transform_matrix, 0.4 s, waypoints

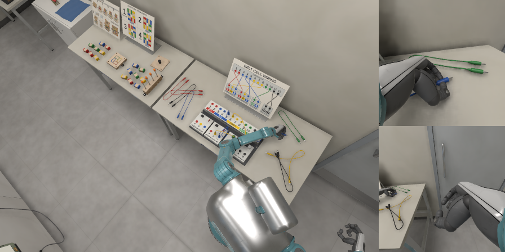R 379 -321 1059, 6 71 -70, 100 -8 0, 9, tips 17 30 106, 18 64 108, 6 44 74. L 632 243 816, 27 -54 -80, -90 -44 0, 1, tips 18 -35 105, 19 -58 107, 6 -44 69. Base. Camera -99 71 2387, 13 39 -91, 80 -58 -13
right matrix: 0.053 0.997 0.058 0.379 0.702 -0.079 0.707 -0.321 0.710 0.003 -0.704 1.059; gripper: 0.009; thumb: 0.017 0.030 0.106; index: 0.018 0.064 0.108; middle: 0.006 0.044 0.074
left matrix: 0.347 -0.899 0.266 0.632 -0.719 -0.438 -0.540 0.243 0.602 -0.004 -0.798 0.816; gripper: 0.001; thumb: 0.018 -0.035 0.105; index: 0.019 -0.058 0.107; middle: 0.006 -0.044 0.069
base: 0.000 0.000 0.000

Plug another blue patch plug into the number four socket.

right matrix: 0.053 0.997 0.058 0.380 0.702 -0.079 0.707 -0.321 0.710 0.003 -0.704 1.059; index: 0.018 0.064 0.107
left matrix: 0.350 -0.901 0.257 0.631 -0.726 -0.434 -0.533 0.243 0.592 0.000 -0.806 0.829; gripper: 0.000; thumb: 0.019 -0.043 0.102; index: 0.020 -0.049 0.103; middle: 0.006 -0.044 0.064
